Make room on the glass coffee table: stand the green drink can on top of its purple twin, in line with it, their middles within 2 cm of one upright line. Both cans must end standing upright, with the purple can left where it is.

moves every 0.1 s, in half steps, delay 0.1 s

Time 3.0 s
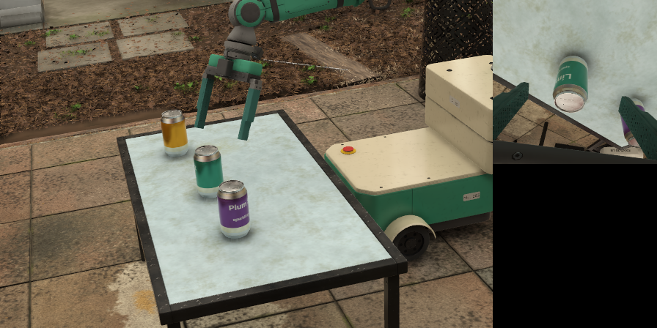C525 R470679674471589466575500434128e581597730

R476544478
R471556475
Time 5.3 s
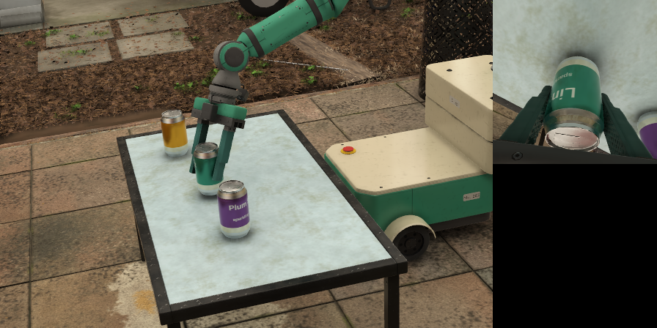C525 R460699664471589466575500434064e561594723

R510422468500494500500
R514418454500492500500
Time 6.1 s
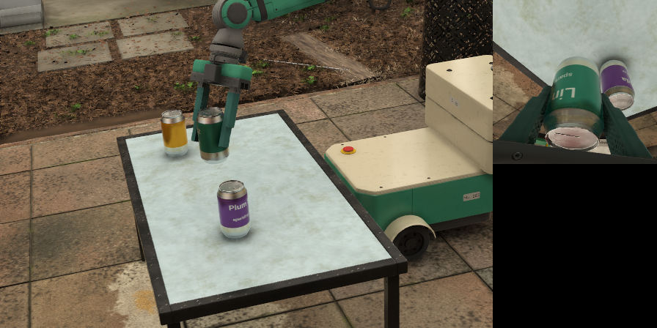C525 R467669641475590463583500445064e569586711

R526476418500490500500
R523486427497494501500
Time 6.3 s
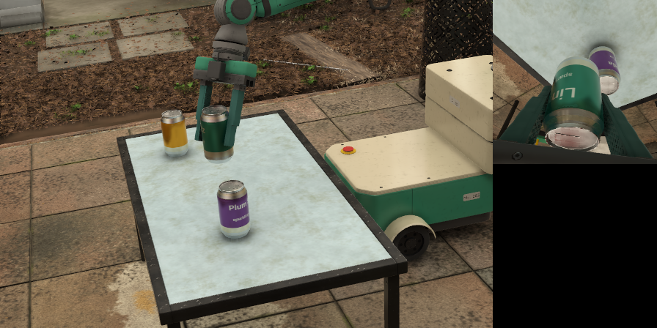C525 R470665632477590462586500448064e569582707

R520498440497494501500
R516506454
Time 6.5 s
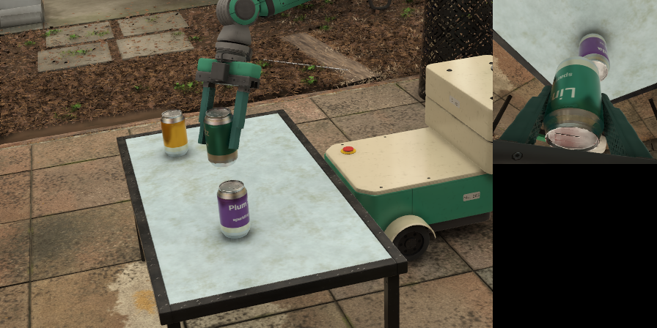C525 R473664623478589461587500451064e567579704

R511510467
R508510479
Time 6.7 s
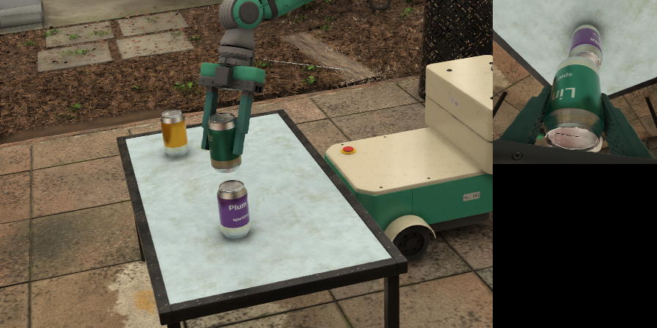C525 R474665618478589460588500452064e566577702

R502506492
hold
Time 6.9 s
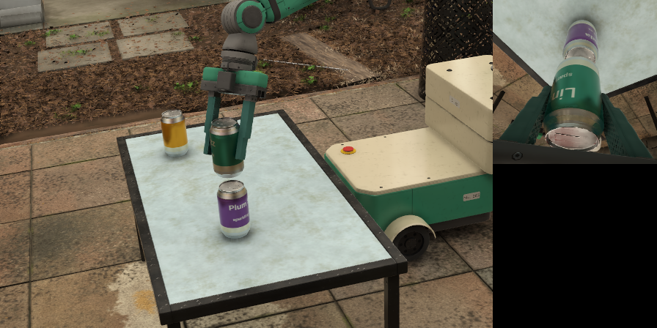C525 R475666615478589460588500452064e564576701

hold
R502512501
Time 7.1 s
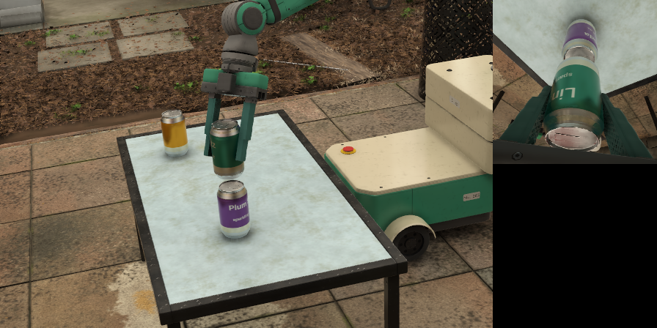C525 R475666615478589460588500452064e564576701

R502526501
R501526503
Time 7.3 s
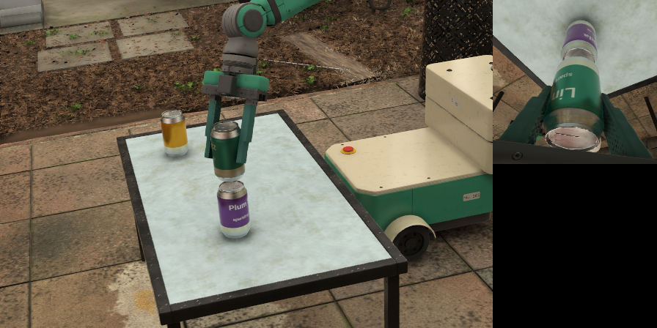C525 R476669615478589460588500452064e564576701

R502520501
R500512500
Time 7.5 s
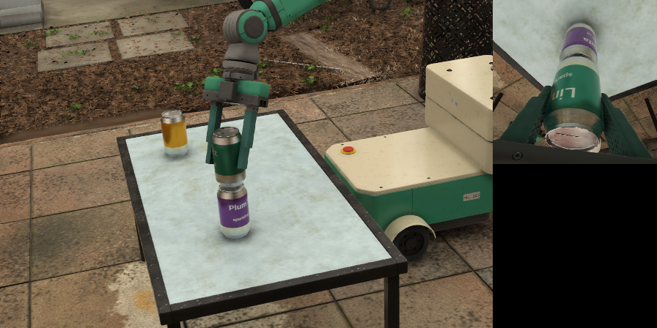C525 R476671615478589460588500452064e563577702

R500506500
hold
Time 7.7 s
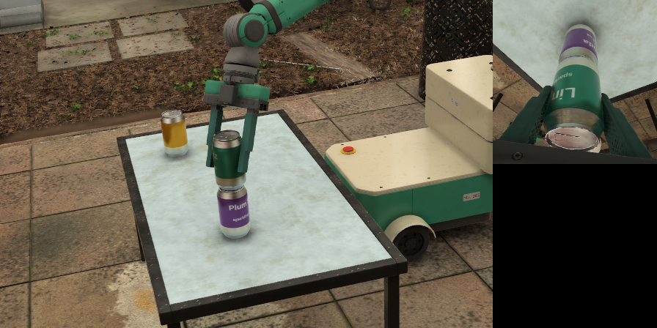C525 R476673615478589460588500452064e562577702

hold
R500502500500500500524
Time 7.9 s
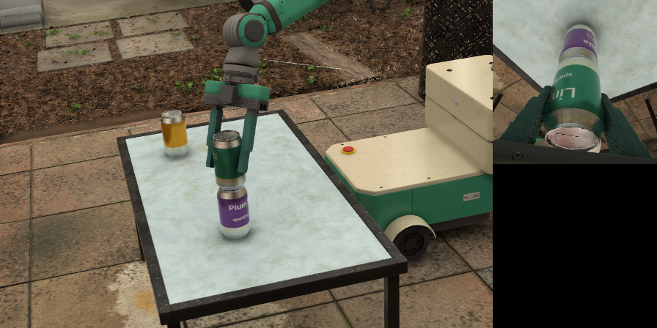C525 R476673615478589460588500452064e561577702

hold
hold
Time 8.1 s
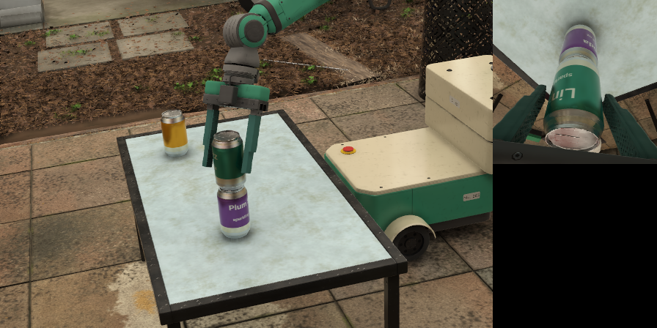C525 R476673615479589460588500452088e561577702

hold
R501490505500500500522
